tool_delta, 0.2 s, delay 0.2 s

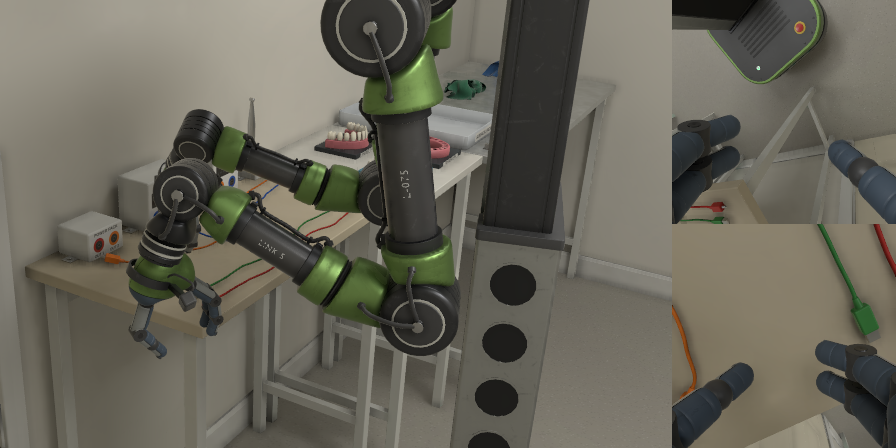R -268 687 1522, -5 100 -3, 58 0 -82, 41, tips 0 -29 145, 12 29 147, -12 29 147. L -184 643 1095, 21 94 26, -82 32 -49, 59, tips 0 39 145, 12 -37 147, -12 -37 147. Base. Camera 769, 2 39 92, 100 -5 0

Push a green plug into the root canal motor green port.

R512567526497498447501t500500500i500500500m500500500 L500500500500500500501t500500500i500500500m500500500 B500500500
